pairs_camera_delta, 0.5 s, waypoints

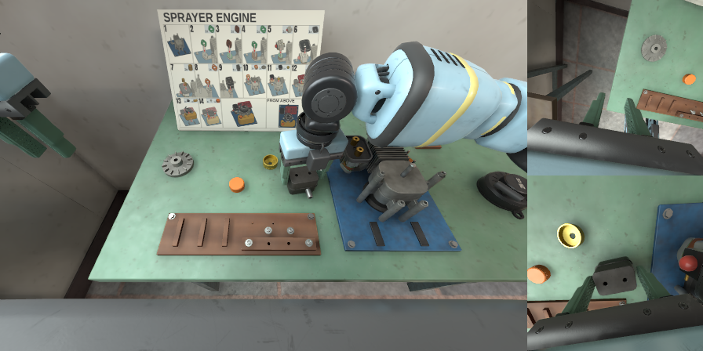R 88 1 439, 0 58 81, 98 -15 11, 74. L -319 -41 289, 0 58 82, 100 0 0, 36. Base. Head 0 54. Camera 399, 0 -58 -81

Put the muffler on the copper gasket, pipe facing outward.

R: position x=+0 y=+0 z=+0 rotation rx=+0.0 ry=+0.2 rz=-0.2 grip=-43 | L: position x=+0 y=+0 z=+0 | base forward=+0 left=+0 turn_left=+0.0
